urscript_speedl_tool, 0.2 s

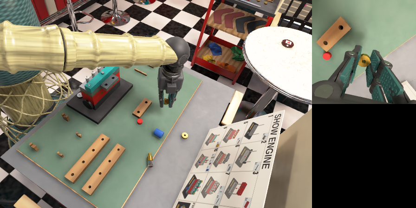R 100 626 491, 2 100 0, 100 -2 4, 21. Base. Camera 724, 8 80 60, 100 -10 0

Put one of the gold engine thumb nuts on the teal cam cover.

speedl(in_tool([0.127, -0.190, -0.120, -0.02, 0.00, -0.45]), a=5)
rq_move(254)
set_base([0.000, 0.000, 0.00])
